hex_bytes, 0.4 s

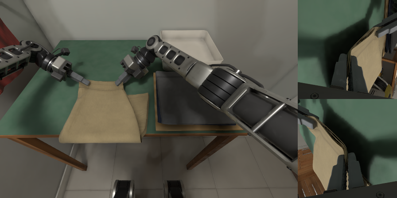R -125 403 392, -72 63 -28, 49 76 44, 5. L -264 401 392, 78 60 -16, 52 -77 -36, 5. Base. Head 0 53. Camera 1220, 0 79 61, 100 0 0

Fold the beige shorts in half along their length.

7FE80F8158077D8829FFF8037F08178037D87D2F5D800800800800800
